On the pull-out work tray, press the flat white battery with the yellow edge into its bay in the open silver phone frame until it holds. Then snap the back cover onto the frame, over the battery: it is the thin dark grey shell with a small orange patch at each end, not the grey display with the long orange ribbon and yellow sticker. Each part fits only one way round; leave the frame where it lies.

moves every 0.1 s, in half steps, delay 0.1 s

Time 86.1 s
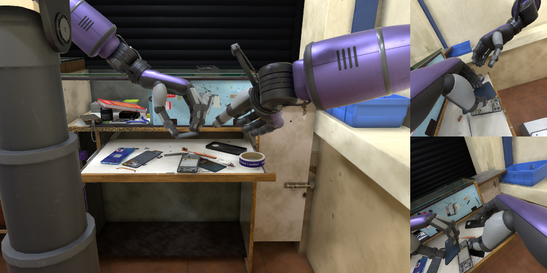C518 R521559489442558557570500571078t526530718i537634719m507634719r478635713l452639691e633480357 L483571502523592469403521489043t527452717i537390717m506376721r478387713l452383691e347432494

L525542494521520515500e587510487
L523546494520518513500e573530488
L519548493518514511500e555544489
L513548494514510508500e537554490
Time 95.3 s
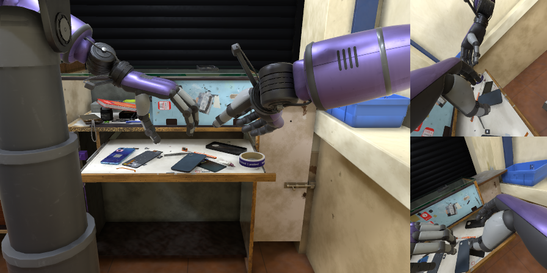C518 R522559489442558557570500571078t526530718i537634719m507634719r478635713l452639691e634480357 L472572497532595507406531510098t526480718i537356719m507356719r478355713l452352692e322444491

L465478488499474482500
L465482486499474482500e429546476
L465482488501472482500e433552473
L467484485501472482500e427566466
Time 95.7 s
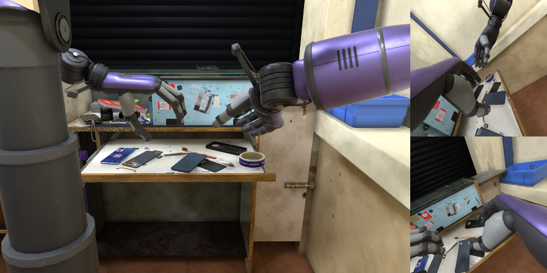C518 R521559489442558557570500571078t526530718i537634719m507634719r478635713l452639691e634480357 L464567495544588517412546490098t526480718i537356719m507356719r478355713l452352692e307445488

L465486486501472482500e432574461
L465486488501472480500e438576458
L465488488501472480500
L467490487503472479500
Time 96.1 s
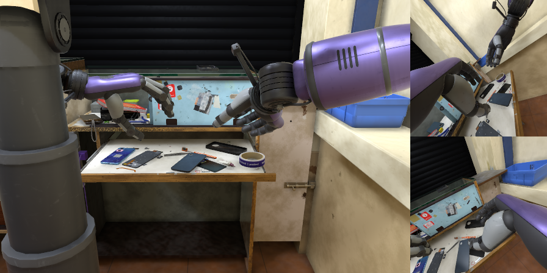C518 R521559489442558557570500571078t526530718i537634719m507634719r478635713l452639691e634480357 L455562494552580530426560469098t526480718i537356719m507356719r478355713l452352692e289462477

L467490487503472481500
L472494489503476483500e473564460
L478494492502482486500e487548470
L486498492501488492500
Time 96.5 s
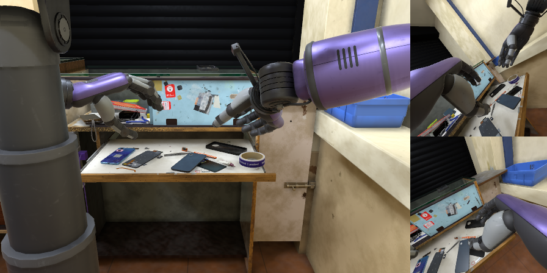C518 R521559489442558557570500571078t526530718i537634719m507634719r478635713l452639691e634480357 L450559492555573541441569458098t526480718i537356719m507356719r478355713l452352692e283474469

L491500495501492496500
L498500498502496498500
hold
hold
